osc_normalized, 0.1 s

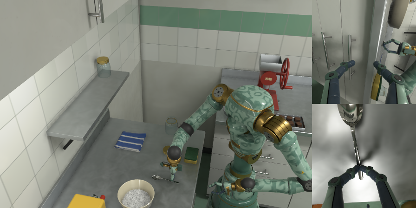R 401 -71 13, 0 0 -100, -72 -70 0, 0, tips 0 -12 95, 0 -3 95. L 267 64 -11, 67 -63 -39, 29 -26 92, 30, tips 0 21 97, 0 -20 97. Camera 991 763 1118, -43 -72 -55, -86 52 -1

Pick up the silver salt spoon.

[-0.041, 0.039, 0.005, 0.000, 0.000, 0.000, 1.00, 0.000, 0.000, 0.000, 0.000, 0.000, 0.000, 0.000, 0.000, 0.000, 0.000, 0.000, 0.000, 0.27, 0.000, 0.000, 0.000, 0.000, 0.000, 0.000]
